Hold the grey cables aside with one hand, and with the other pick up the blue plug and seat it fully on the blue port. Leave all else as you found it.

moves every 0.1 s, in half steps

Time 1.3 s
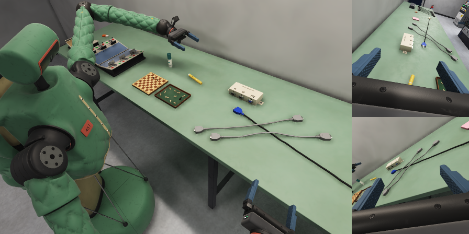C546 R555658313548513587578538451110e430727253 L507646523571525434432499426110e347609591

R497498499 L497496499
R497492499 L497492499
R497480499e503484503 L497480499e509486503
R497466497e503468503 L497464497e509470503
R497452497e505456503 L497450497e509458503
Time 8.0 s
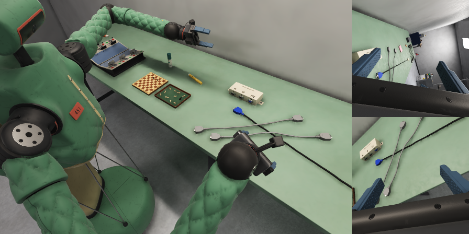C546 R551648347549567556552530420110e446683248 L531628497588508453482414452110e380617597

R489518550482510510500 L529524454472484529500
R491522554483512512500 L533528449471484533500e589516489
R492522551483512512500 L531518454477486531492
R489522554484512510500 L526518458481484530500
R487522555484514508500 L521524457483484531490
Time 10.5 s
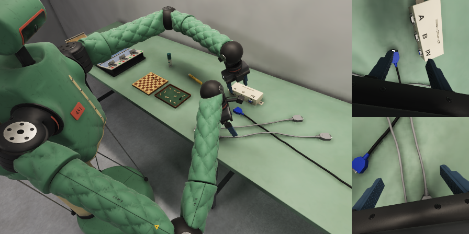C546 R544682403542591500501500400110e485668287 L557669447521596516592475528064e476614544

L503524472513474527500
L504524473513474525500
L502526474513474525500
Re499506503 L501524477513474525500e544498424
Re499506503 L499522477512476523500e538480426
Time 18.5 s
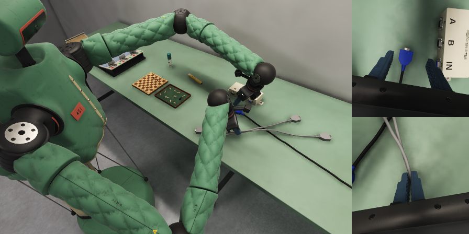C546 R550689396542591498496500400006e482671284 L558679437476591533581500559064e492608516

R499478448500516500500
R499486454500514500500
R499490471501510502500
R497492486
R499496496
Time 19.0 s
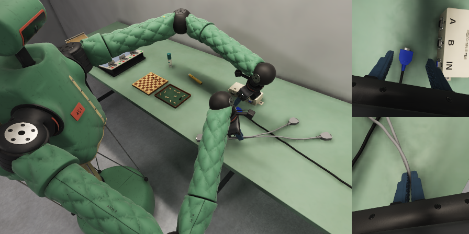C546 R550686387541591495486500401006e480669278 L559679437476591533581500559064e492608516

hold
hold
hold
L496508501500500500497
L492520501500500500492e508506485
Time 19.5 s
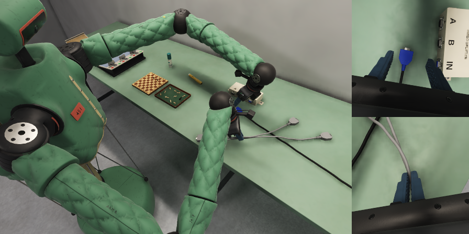C546 R550686387541591495486500401006e480669278 L558680436476591533581500559064e492609516

L488536502e506510487
L487544500
L490548501500498500500
L494540500
L496530501
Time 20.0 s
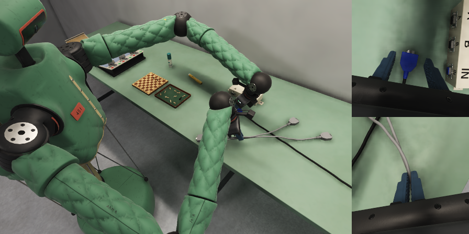C546 R550686387541591495486500401006e480669278 L556691437475591533580500560056e493612516

L498520501
hold
L497500499
L497498499499500498460
L498498501499500498460
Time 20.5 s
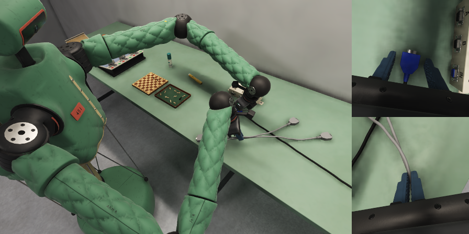C546 R550686387541591495486500401006e480669278 L556694436476591533580500560056e493614516

L498498501500500500460
L498496501500500500460
L498496501500500500466
hold
hold
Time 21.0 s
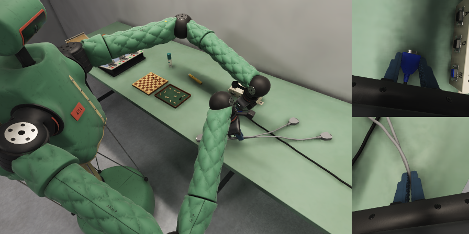C546 R550686387541591495486500401006e480669278 L556694437476591533580500560033e493614516

hold
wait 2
L497490499500506500500
L500482500500512500500
L502478499500518500500
L504480499500526500500
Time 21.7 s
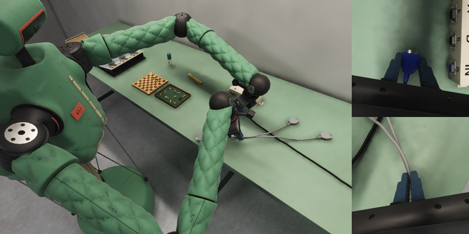C546 R550686387541591495486500401006e480669278 L557692437479591535586500551033e493613516

L504484499500532500500e506490485
L506486498500536500500e507486483
L506490498500538500500e504492488
L506492498500538500500
L504492501500538500500
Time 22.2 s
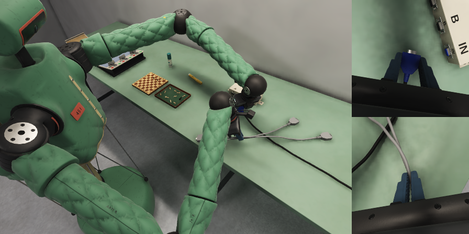C546 R550686387541591495486500401006e480669278 L559690436491591540598500521033e493608515

L504492501500538500500
L505496503499538498500
L507496502499538498500
L507496502500538500500
L507498502500538500500e501498497
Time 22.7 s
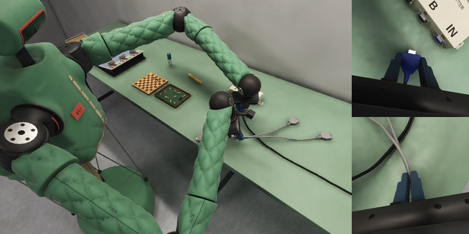C546 R550686387541591495486500401006e480669278 L561689436506591541599500486033e492606517

L506500504500536500500
L508498504500538500500
L508498506500538500500
L508498506500538500500
L509500508500538500500
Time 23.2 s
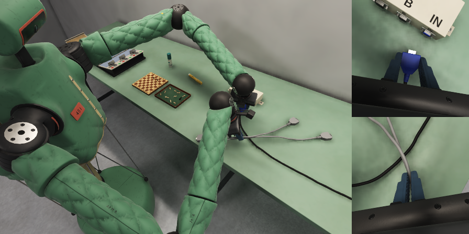C546 R550686387541591495486500401006e480669278 L564690438519591536588501453033e490605521

L511502507499536498500e495502510
L511502509499534498500
L512502511500530500500
L513504514500522500500
L511504513498512501500
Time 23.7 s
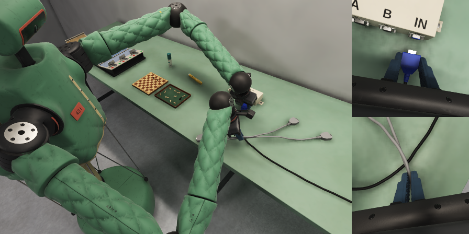C546 R550686387541591495486500401006e480669278 L567691440528591530574500432033e487604526

L507502508500506500500
L501498502
R497496499
hold
hold
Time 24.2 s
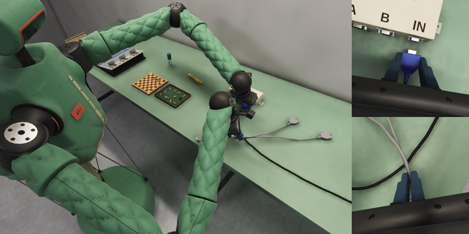C546 R550686387541591495486500401006e480669278 L568692441528591530572500431033e487604527

hold
hold
hold
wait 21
L506498506498502501500
L513498513
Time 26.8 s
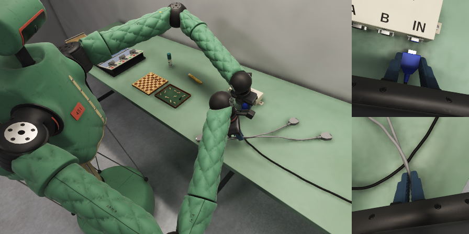C546 R550686387541591495486500401006e480669278 L569692441528591530572500431033e487604527

L513496514498502501500
L508496510
L507496508
L507498508
L510500511
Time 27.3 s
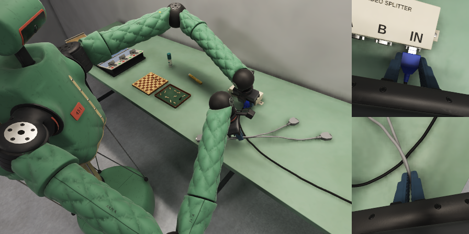C546 R550686387541591495486500401006e480669278 L571692444528592529572500430033e486605528

L513500513501502497500
L515500514
L516502516
hold
hold
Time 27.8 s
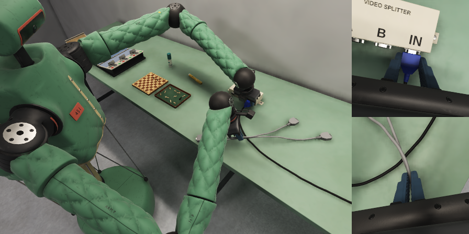C546 R550686387541591495486500401006e480669278 L572692445527592529572501430033e486605528

L509500508
L503500503
L500498500
L497498497499500498500
hold
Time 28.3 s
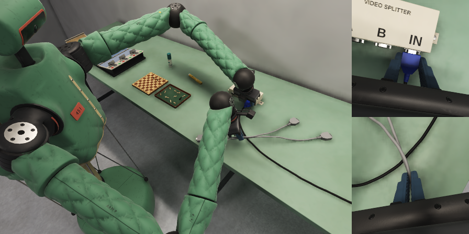C546 R550686387541591495486500401006e480669279 L572692445528591529572500431033e486605528

hold
R496496499
Le508504487
hold
hold
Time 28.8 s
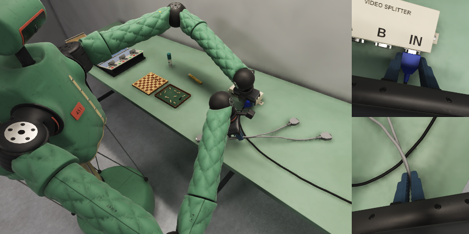C546 R550686387541591494486500401006e480669278 L572692445528591529572500431033e486604528

L497498499498500501525
L498496501
hold
R498496501 L497494499
R498498513 L494482496
